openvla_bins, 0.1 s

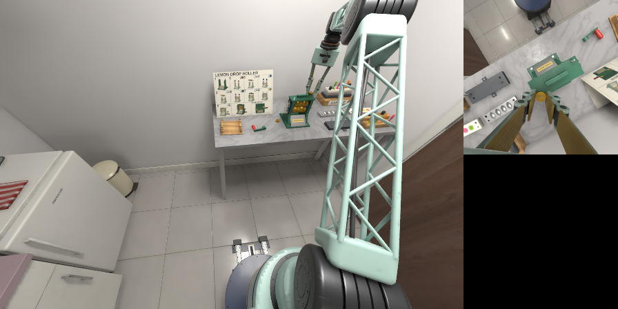R 512 -411 1041, 0 65 76, -86 -39 33, 27. Base. Camera 741, 0 -65 -76

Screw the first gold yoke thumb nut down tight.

128 128 128 128 128 128 18 128 128 128
